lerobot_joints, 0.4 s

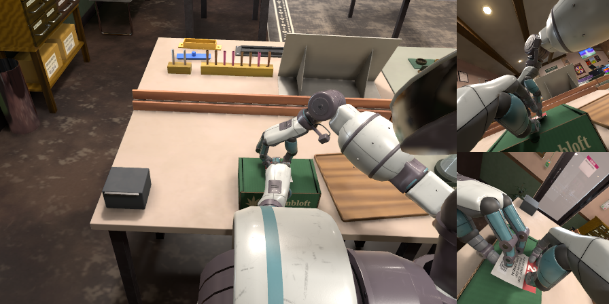R joints 72 14 -49 80 64 -74 -39, 766 96 886, 6 -1 -100, 14 99 0, 24, tips 22 36 154, 30 80 154, 6 81 155. L joints 17 12 -18 119 -23 -27 41, 682 84 898, 75 -20 -63, -65 -4 -76, 17, tips 21 -37 154, 30 -75 155, 6 -75 154. Torso joints 490. Base. Camera -138 244 1686, 76 0 -65, 2 -100 3
{"right_j1.pos": 71.6, "right_j2.pos": 14.0, "right_j3.pos": -48.5, "right_j4.pos": 79.8, "right_j5.pos": 64.4, "right_j6.pos": -74.5, "right_j7.pos": -38.7, "right_grip.pos": 20, "right_thumb_x.pos": 21.8, "right_thumb_y.pos": 35.9, "right_thumb_z.pos": 153.5, "right_index_x.pos": 29.9, "right_index_y.pos": 80.1, "right_index_z.pos": 154.4, "right_middle_x.pos": 5.8, "right_middle_y.pos": 81.0, "right_middle_z.pos": 154.6, "left_j1.pos": 16.6, "left_j2.pos": 12.0, "left_j3.pos": -17.5, "left_j4.pos": 119.2, "left_j5.pos": -23.5, "left_j6.pos": -27.3, "left_j7.pos": 40.7, "left_grip.pos": 15, "left_thumb_x.pos": 21.3, "left_thumb_y.pos": -37.4, "left_thumb_z.pos": 153.8, "left_index_x.pos": 30.0, "left_index_y.pos": -74.9, "left_index_z.pos": 154.8, "left_middle_x.pos": 5.9, "left_middle_y.pos": -75.3, "left_middle_z.pos": 154.3, "t1.pos": 490.2, "forward.pos": 0.0, "left.pos": 0.0, "turn_left.pos": 0.0}

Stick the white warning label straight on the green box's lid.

{"right_j1.pos": 71.5, "right_j2.pos": 14.0, "right_j3.pos": -48.8, "right_j4.pos": 79.4, "right_j5.pos": 64.0, "right_j6.pos": -74.2, "right_j7.pos": -38.8, "right_grip.pos": 24, "right_thumb_x.pos": 20.8, "right_thumb_y.pos": 34.5, "right_thumb_z.pos": 152.5, "right_index_x.pos": 29.9, "right_index_y.pos": 84.2, "right_index_z.pos": 155.4, "right_middle_x.pos": 5.5, "right_middle_y.pos": 80.6, "right_middle_z.pos": 154.2, "left_j1.pos": 16.6, "left_j2.pos": 12.1, "left_j3.pos": -17.6, "left_j4.pos": 119.4, "left_j5.pos": -23.3, "left_j6.pos": -27.5, "left_j7.pos": 40.6, "left_grip.pos": 12, "left_thumb_x.pos": 21.0, "left_thumb_y.pos": -40.3, "left_thumb_z.pos": 153.7, "left_index_x.pos": 30.0, "left_index_y.pos": -74.9, "left_index_z.pos": 154.8, "left_middle_x.pos": 6.0, "left_middle_y.pos": -74.7, "left_middle_z.pos": 154.2, "t1.pos": 489.7, "forward.pos": 0.0, "left.pos": -0.1, "turn_left.pos": 0.0}
